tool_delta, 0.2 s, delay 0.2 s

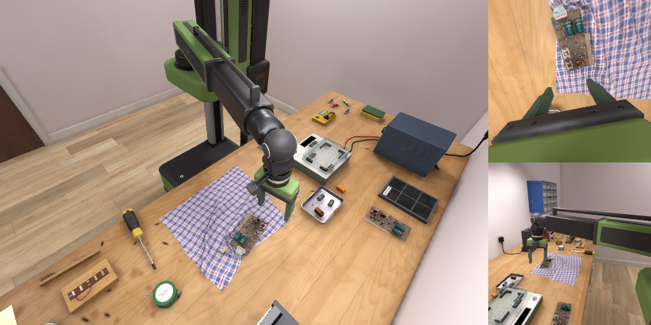R 104 586 402, 7 100 5, -80 3 59, 79. Camera 646, 2 70 71, 100 -3 0

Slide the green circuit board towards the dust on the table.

R543530496497517496500
